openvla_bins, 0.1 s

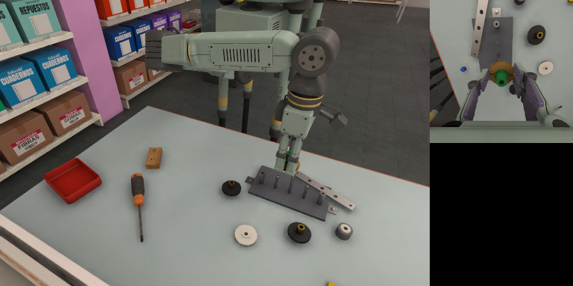R 172 36 582, 0 78 62, -49 54 -68, 48. Base. Camera 520, 0 -78 -63

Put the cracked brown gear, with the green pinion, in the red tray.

111 127 128 128 134 133 89 128 128 128
